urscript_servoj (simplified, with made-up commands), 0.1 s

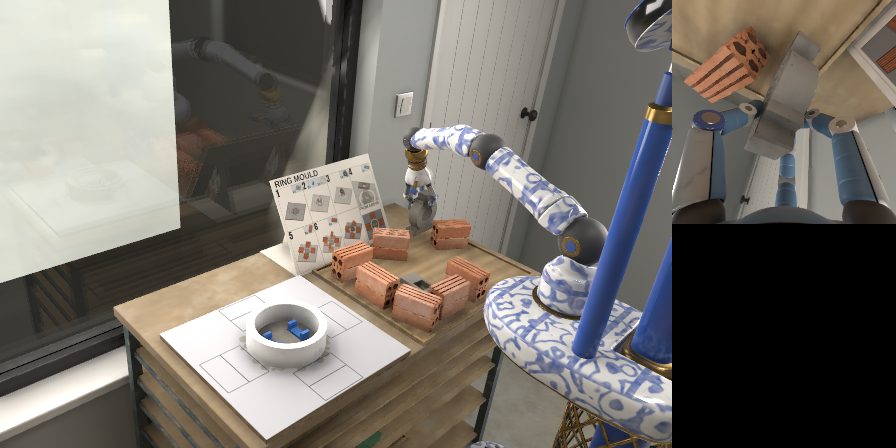R joints 7 65 -12 45 -9 66 -8, 684 -217 147, 0 -35 -94, 100 -1 0, 27, tips 0 -33 147, 10 12 142, -10 12 142. Torso joints 588. Base. Camera -385 1295 984, 62 -64 -46, -69 -72 7
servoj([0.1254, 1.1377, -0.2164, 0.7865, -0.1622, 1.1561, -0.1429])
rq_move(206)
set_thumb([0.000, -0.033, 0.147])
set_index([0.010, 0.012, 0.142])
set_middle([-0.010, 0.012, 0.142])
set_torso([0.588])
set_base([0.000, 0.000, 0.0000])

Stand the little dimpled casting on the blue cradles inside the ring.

servoj([0.1237, 1.1280, -0.2171, 0.7852, -0.1634, 1.1689, -0.1451])
rq_move(233)
set_thumb([0.000, 0.003, 0.129])
set_index([0.009, -0.013, 0.134])
set_middle([-0.009, -0.013, 0.133])
